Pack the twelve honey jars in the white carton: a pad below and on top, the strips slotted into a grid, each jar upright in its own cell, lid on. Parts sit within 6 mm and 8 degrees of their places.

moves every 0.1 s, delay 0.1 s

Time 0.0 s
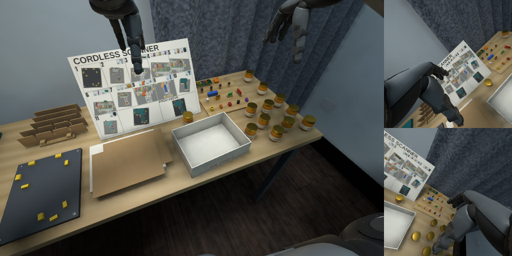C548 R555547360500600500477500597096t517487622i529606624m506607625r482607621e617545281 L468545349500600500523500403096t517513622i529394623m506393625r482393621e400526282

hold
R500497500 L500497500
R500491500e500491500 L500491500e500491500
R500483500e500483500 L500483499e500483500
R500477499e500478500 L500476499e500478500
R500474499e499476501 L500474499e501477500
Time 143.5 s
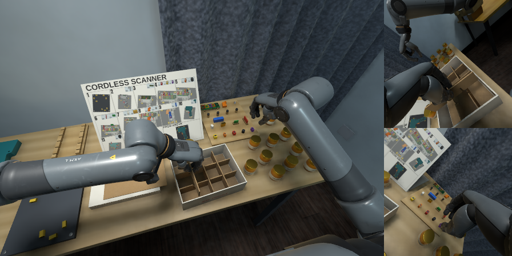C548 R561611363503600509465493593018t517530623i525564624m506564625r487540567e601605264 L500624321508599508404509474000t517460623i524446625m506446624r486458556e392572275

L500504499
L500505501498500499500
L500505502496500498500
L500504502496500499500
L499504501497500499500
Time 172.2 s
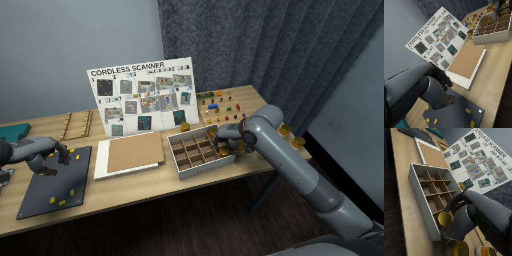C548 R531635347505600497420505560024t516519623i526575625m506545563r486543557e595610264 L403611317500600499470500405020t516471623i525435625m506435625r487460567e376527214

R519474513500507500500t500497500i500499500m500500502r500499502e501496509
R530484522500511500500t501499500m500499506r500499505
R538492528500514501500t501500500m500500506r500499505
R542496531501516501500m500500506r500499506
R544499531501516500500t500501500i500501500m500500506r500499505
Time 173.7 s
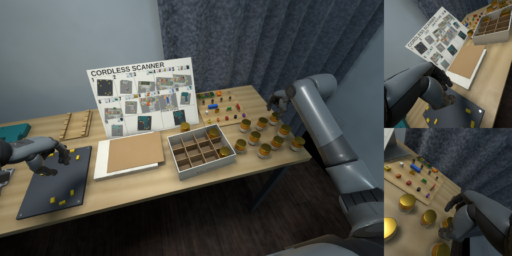C548 R593628391500600499488501599027t517516624i526576625m506544575r487540567e596600283 L403611317500600500470500404020t516471623i525435625m506435625r487460567e376527214

R515510511501507499500
R507506505
R502501502501501500500
hold
hold
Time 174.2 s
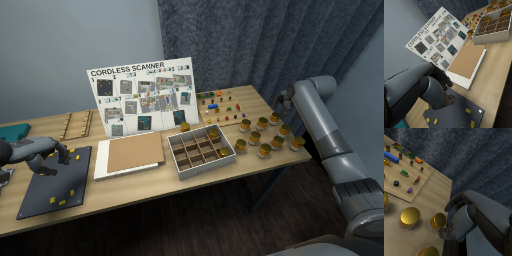C548 R599632396500600500498500600027t517516624i526576625m506544575r487540567e595600285 L403611317500600500470500404020t516471623i525435625m506435625r487460567e376527214

R499504501t500497500i500503500
R499508503t500496500i500504500
R499513505
R499516505
R500515502
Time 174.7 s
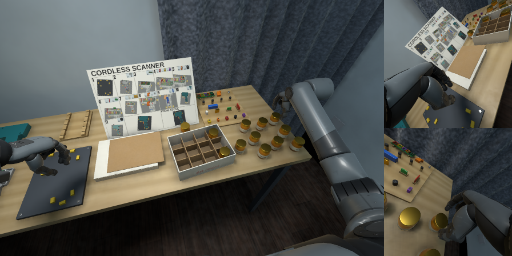C548 R599636397500600500498500600032t517513623i527580625m506544575r487540567e593601286 L403611317500600500470500405020t516471623i525435625m506435625r487460567e376527214

R500510501
R500505500
hold
hold
R500500500t500507500i499495500
Rt500512500i499489500
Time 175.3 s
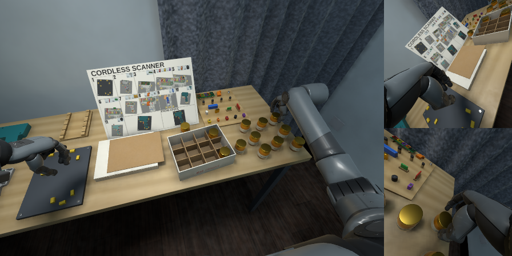C548 R599640398500600500498500600032t517513623i527580625m506544575r487540567e593601286 L403611317500600500470500405020t516471623i525435625m506435625r487460567e376527214

R500501500t501505500i500496500
Rt501511498i499491498m500500498r500500498
Rt502521495i499481495m500500497r500500497
R500499500t502527492i498474492m500500497
R500493500i498475492m500500497r500500497
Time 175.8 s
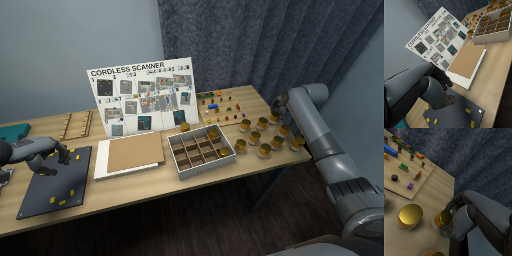C548 R599640398500600500498500600020t516522623i526572624m506544572r487540565e593601286 L403611317500600500470500405020t516471623i525435625m506435625r487460567e376527214

R500485500t505530491i498471490m500500497r500500497
R498472499500499500500m500500497r500500497
R496461498500497500500m500500497r500500497
R488456496500494500500t507529491i498472490m500500497r500500497
R479457493500492500500t507527492i498474491m500500497
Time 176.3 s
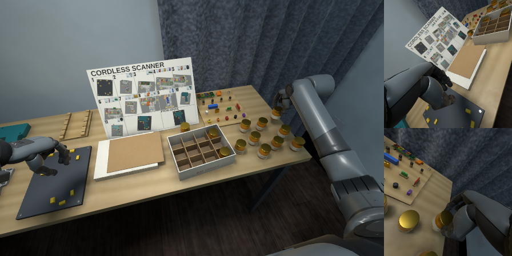C548 R597626397500600500495500600019t514522623i526571624m506544568r487540560e595598287 L403611317500600499470500405020t516471623i525435625m506435625r487460567e376527214

R468466490500491500500t507526493i498475492m500500497r500501498
R460475486500490500500t507525493i498476492
R454483484500489501500i498477493m500501498r500501499
R452488484500489501500t506524494r500501499
R451492483500489501500r500501499
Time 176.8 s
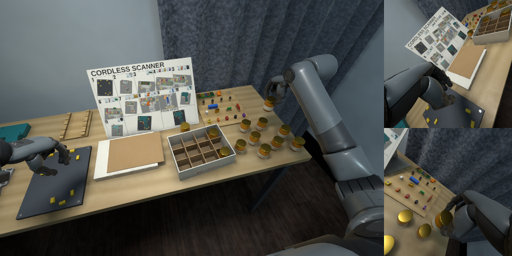C548 R577612390500600501476499597019t515522623i526572625m506545564r487541558e595599286 L403611317500600499470500405020t516471623i525435625m506435625r487460567e376527214

R450495483500490501500r500501499
R450497483500490501500t505523494i498477493
R450498483500489501500
R450499483500489501500
R450500483501490501500
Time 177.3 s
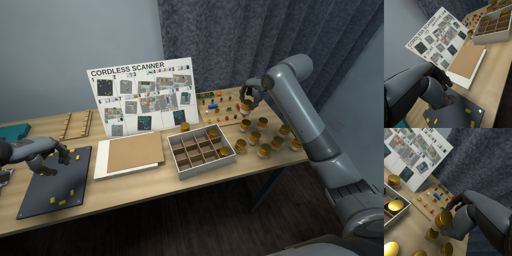C548 R550609381499600502457498590020t516522623i526572625m506545563r486542556e591603286 L403611317500600499470500405020t516471623i525435625m506435625r487460567e376527214

R451501483501490501500
R451502483500489501500
R450503483500489501500
R451504483500490501500
R451505483500490501500
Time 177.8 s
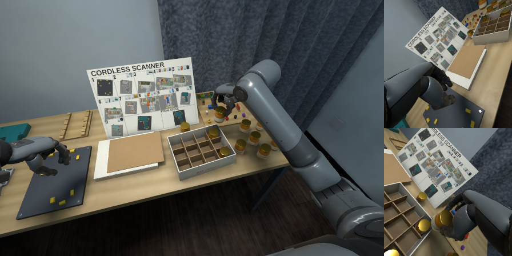C548 R525610373498600503442497581020t516522623i526572625m506545563r486542556e585605288 L403611317500600499470500405020t516471623i525435625m506435625r487460567e376527214

R451506483500489501500
R451507483500489501500
R452509483500490501500
R455511484501490501500
R459512486501491501500
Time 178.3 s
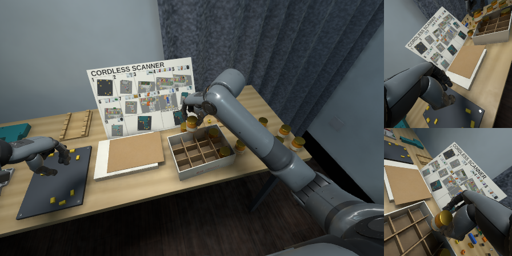C548 R495615363496600502426496567020t516522623i526572625m506545563r486542556e573608292 L403611317500600499470500404020t516471623i525435625m506435625r487460567e376527214

R470511490500493500500
R483508493500495500500
R493504497
hold
hold
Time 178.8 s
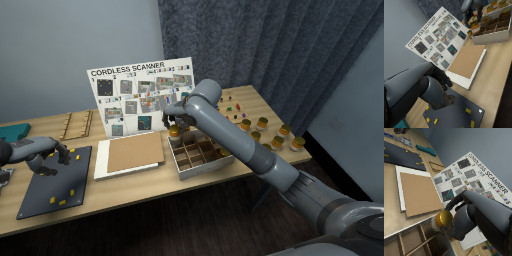C548 R484619359496600502420495559020t516522623i526572625m506545563r486542556e569609293 L403611317500600499470500405020t516471623i525435625m506435625r487460567e376527214

hold
R501504498
R502511497e501506492
R503520498e501508489
R502527499
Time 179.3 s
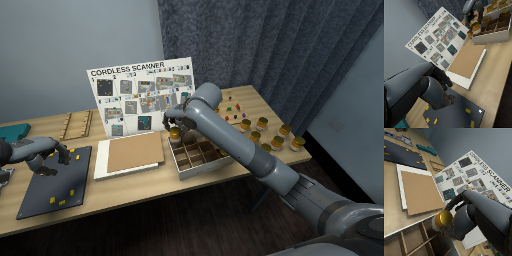C548 R484624358495600502420495559020t516522623i526572625m506545563r486542556e570611290 L403611317500600499470500405020t516471623i525435625m506435625r487460567e376527214

R501530499500499500500
R500530499
R500521500
R500511499t506524494
R501505499
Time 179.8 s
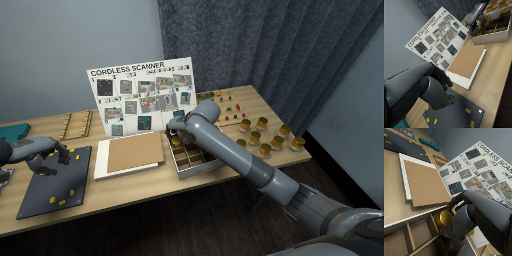C548 R484636358495600503419494559020t516522623i526571625m506545563r486542556e570613287 L403611317500600500470500405020t516471623i525435625m506435625r487460567e376527214

R500505500
R500505500
hold
Rt504518496i498483496
R500507500t501506499i499494499
R500508500t500499500i500501500
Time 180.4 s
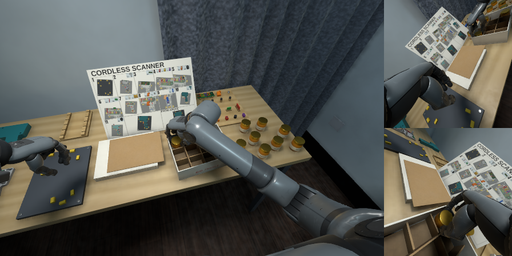C548 R484636359494600503419494559020t516522623i526572625m506545563r486542556e571613287 L402611317500600500470500405020t516471623i525435625m506435625r487460567e376527214

Rt500499500
R500507500t501498500i500502500
R500502500t501497500i500503500
R501494500t501496500i500505500
R503480501499502500500t501496500
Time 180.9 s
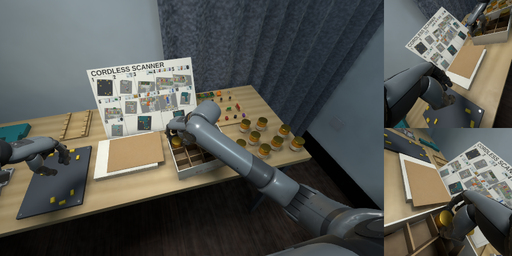C548 R485635358495600502419495559025t516518623i526574625m506545563r486542556e571613286 L403611317500600499470500404020t516471623i525435625m506435625r487460567e376527214

R508468502500504500500t500498500i500504500
R521471503500508499500t500498500i500501500m500499502r500499502
R535480504500512499500t500499500i500499500m500500506r500499505
R546489506499515500500t501500500m500500506r500498506
R551495508499517500500m500500506r500498506
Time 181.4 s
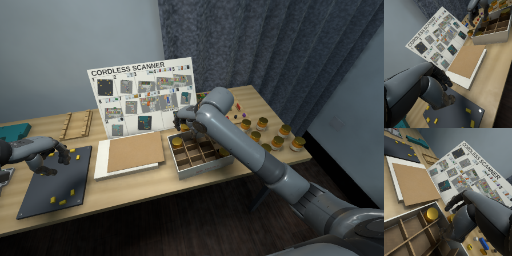C548 R499623360496600503431495572028t516516623i526577625m506545568r487541561e577612285 L403611317500600500470500405020t516471623i525435625m506435625r487460567e376526214

R553498508500519499500m500500505r500499505
R553499507500519499500m500499505
R552500507499518499500r500500502
R552501508499518499500r500500501
R552502508499518499500
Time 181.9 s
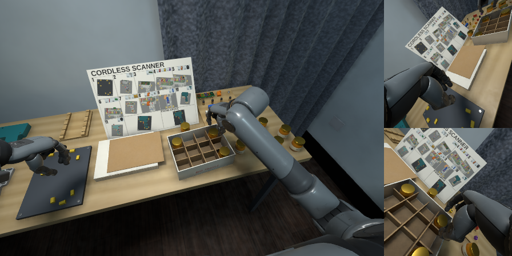C548 R528622364497600503460496592027t517516623i526576625m506543575r487540566e587612274 L403611317500600500470500405020t516471623i525435625m506435625r487460567e376527214

R553503508499518499500
R553504508500519499500
R552504508500519499500
R552505508499518499500
R553505508499518499500
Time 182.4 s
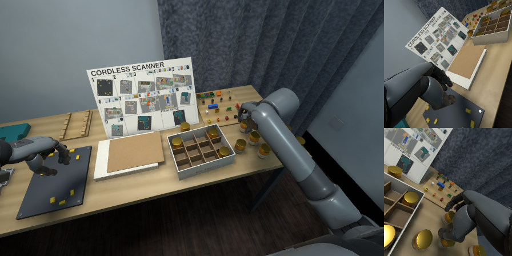C548 R555624368499600502491498600027t517516623i526576625m506543575r487540566e591612268 L403611317500600500470500405020t516471623i525435625m506435625r487460567e376527214

R552506507499519499500
R552507507500519499500
R552508508500518499500
R552508508499518499500
R550509507499518500500
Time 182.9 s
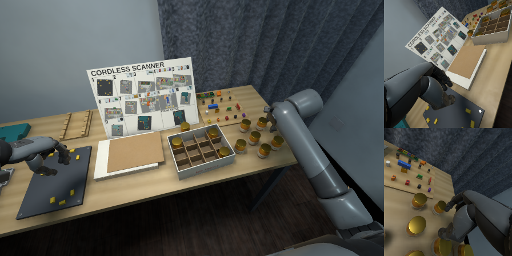C548 R587629373500600500530500596027t517516623i526576625m506543575r487540566e593611266 L403611317500600500470500405020t516471623i525435625m506435625r487460567e376527214

R546509507500516500500
R533508505500512499500
R520505503500508499500
R509502501
hold
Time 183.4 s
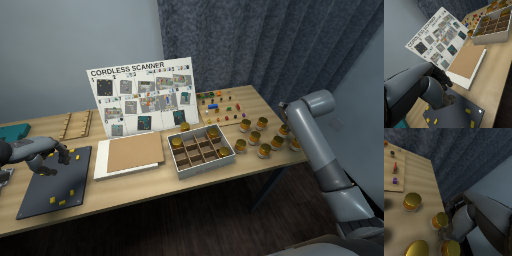C548 R602632375500600500548500588027t517516623i526576625m506543575r487540566e594610267 L403611317500600500470500404020t516471623i525435625m506435625r487460567e376526214

R500500500
hold
Rt500497500i500503500
R501502502i500504500
R502506504
R502511505
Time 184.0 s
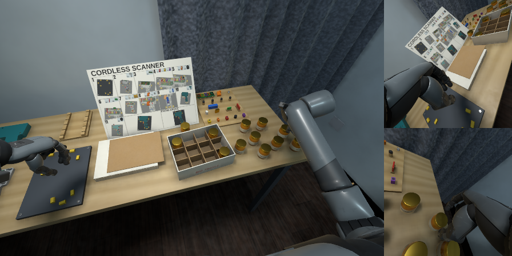C548 R603634376500600500548500588031t517513623i527580625m506543575r487540566e594610268 L403611317500600500470500405020t516471623i525435625m506435625r487460567e376527214

R502515505
R502513503
R500509501
R500505499
hold
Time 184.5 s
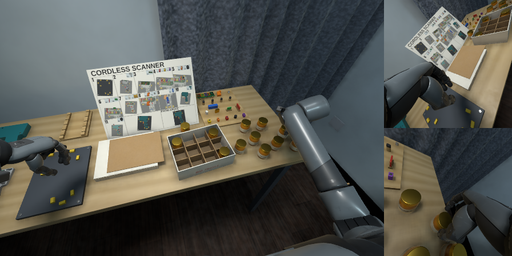C548 R604639377500600500548500588032t517513623i527580625m506543575r487540566e592611268 L403611317500600500470500405020t516471623i525435625m506435625r487460567e376526214

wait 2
Rt500504500i500497500
R500501500t500509500i499492500
Rt500504500i500494500
Rt500507499i499494499m500500499r500500499
Rt501516497i499487497m500500497r500500497
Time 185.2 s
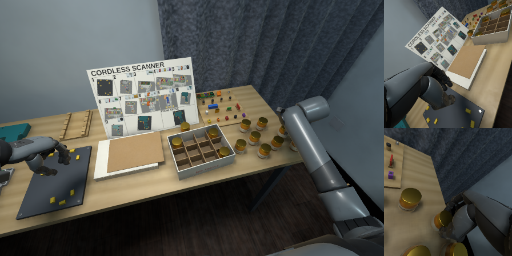C548 R604640377500600500548500588023t517519623i526573625m506543575r487540566e592611268 L403611317500600500470500405020t516471623i525435625m506435625r487460567e376527214

R500499500t503529492i498474491
R500492500t503530492i498473491m500500497r500500497
R499484500i497471490m500500497r500500497
R494472498501498500500t506529491m500500497r500500497
R487463495501495500500m500500497r500500497
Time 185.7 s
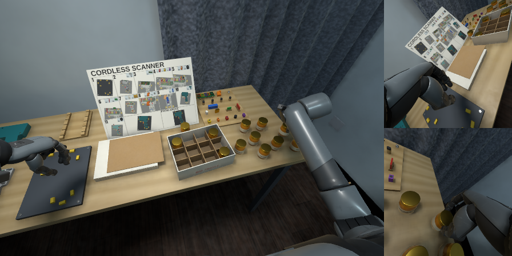C548 R602633376500600500547500588018t513523623i526571624m506544570r487540561e593610268 L403611317500600499470500405020t516471623i525435625m506435625r487460567e376526214

R475462491500490500500i498472490m500500497r500500497
R464467487499485501500t508528492i498473491m500500497
R458474483499483501500t508527492i498474491m500500497r500501498
R454478482500482501500t507526493i498475492m500500497
R452482481500482501500t506525493i498476492m500501498r500501499
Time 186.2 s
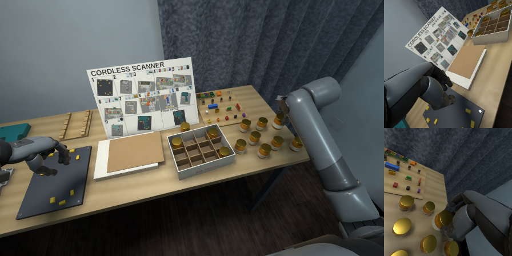C548 R583616369500600501522499598019t515522623i526572624m506544565r487541558e595609267 L403611317500600499470500405020t516471623i525435625m506435625r487460567e376527214

R451484481499482501500t505524493i498477493r500501499e501499499
R451486481499482502500m500501499r500501499
R451488481499482502500r500502499
R449491481499482501500t506524494
R449493481499482501500
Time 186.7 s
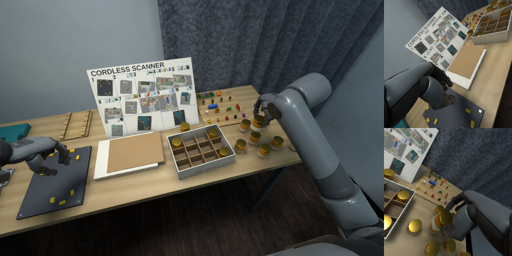C548 R559610360498600500491500600019t515522623i526572624m506545563r486543556e594610267 L403611317500600499470500404020t516471623i525435625m506435625r487460567e376527214

R449495480499481502500
R449498480499481502500
R449500481499482501500
R449503480499482501500
R450505481500482501500
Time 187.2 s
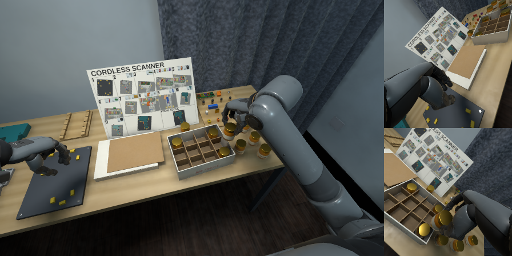C548 R528609348498600498454501589020t516522623i526572624m506545563r486543556e590611272 L403611317500600499470500404020t516471623i525435625m506435625r487460567e376527214

R450508481499482501500
R451511480499482501500
R452513481499483501500
R454516482499483501500
R459518484499484501500
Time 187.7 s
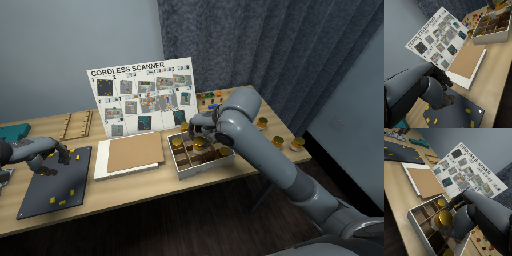C548 R501615338498600496427502569020t516522623i526572624m506545563r486543556e583612279 L403611317500600499470500404020t516471623i525435625m506435625r487460567e376527214

R471515489499488501500
R483510493500493501500
R492505496500497501500
R498501499500499501500
hold
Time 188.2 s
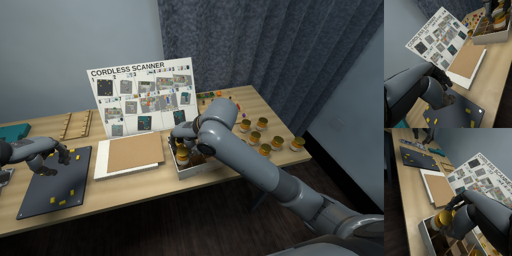C548 R492620334498600495419501559020t516522623i526572624m506545563r486543556e580613280 L403611317500600500470500405020t516471623i525435625m506435625r487460567e376527214

hold
hold
R501505500500501500500
R502511500
R502520500500501500500
R501527500
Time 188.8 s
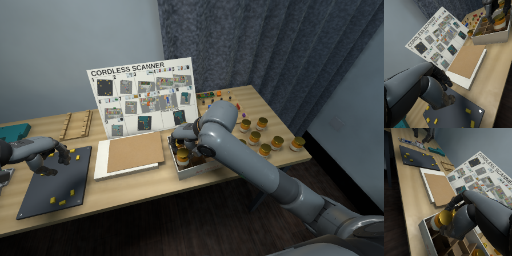C548 R493624334498600495420501560020t516522623i526572624m506545563r486543556e581614277 L403611317500600499470500405020t516471623i525435625m506435625r487460567e376527214

R501530499
R501528499
R500519499
R500511500
hold
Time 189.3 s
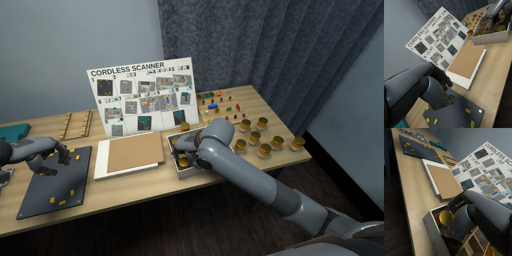C548 R493636335497600495420501560020t516522624i526571624m506545563r486543556e582615272 L402611317500600500470500405020t516471623i525435625m506435625r487460567e376527214

Rt505524493i498479493
hold
hold
R500506499t504519496i498484496
R500507499t501507499i499494499
Rt500499500i500501500
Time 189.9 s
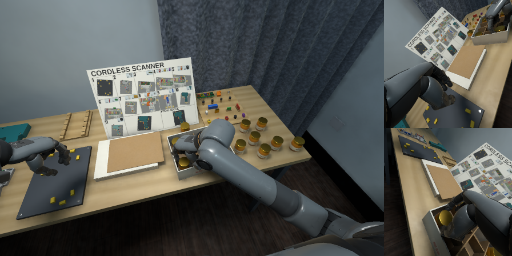C548 R493636335497600496420500560020t516521623i526571624m506545563r486543556e582615272 L402611317500600500470500405020t516471623i525435625m506435625r487460567e376527214

R499506499t500499500
R499500499t500499500i500502500
R500493499t501498500i501504500
R502479500t501497500i500504500
R508469501500502500500i500503500
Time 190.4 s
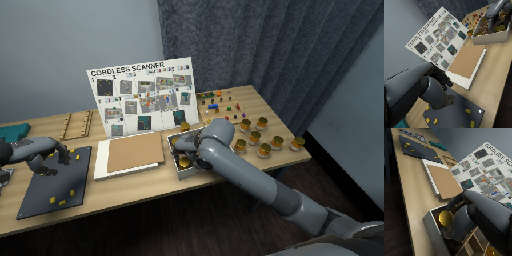C548 R493634334497600495420501560025t516518623i526574624m506545563r486543556e582615273 L403611317500600499470499405020t516471623i525435625m506435625r487460567e376527214

R522474504500505500500t500498500i500501500m500499504r500498504
R535483508500508499500m500500506r500497506e514496490
R546492510500510499500m500500506r500497506e519497481
R551497510501511500500t501500500i500500501m500500506r500499506e522496475
R552499510501511500500m500500505r500500505e521494474
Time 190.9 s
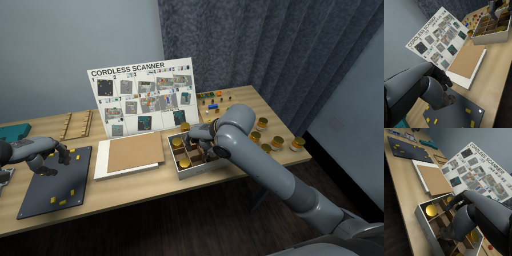C548 R510624338497600496429501570028t516516623i526576624m506544569r487540562e591612267 L403611317500600499470500405020t516471623i525435625m506435625r487460567e376527214

R552499511500512499500m500499504e518493475
R553500511500512499500e515494477
R553500511501511499500e513495478
R552500511501511499500m500500501e510495480
R552500511501512499500
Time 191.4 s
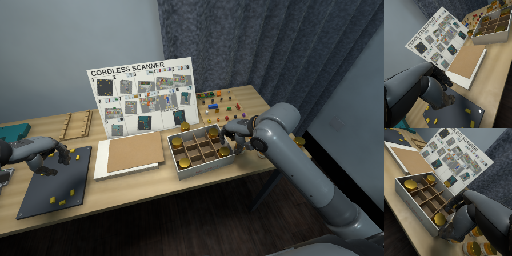C548 R539624344497600498446500584027t517516623i526576625m506543574r487540566e599609254 L403611317500600499470500405020t516471623i525435625m506435625r487460567e376526214

R552501511500512499500
R552502511500512499500
R552502511500512499500
R552503511501511498500
R552504510501511498500
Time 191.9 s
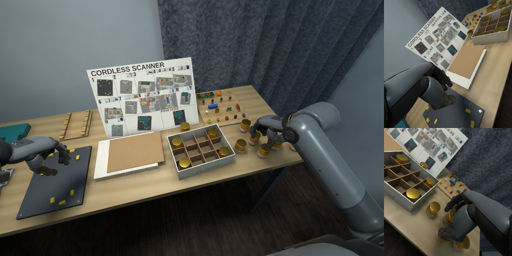C548 R568625350498600499466501594027t517516623i526576625m506544575r487540566e602607247 L403611317500600500470500405020t516471623i525435625m506435625r487460567e376527214

R552505510500512499500
R552506511500512499500
R551508511501512499500
R549510510501511499500
R544512509500510498500
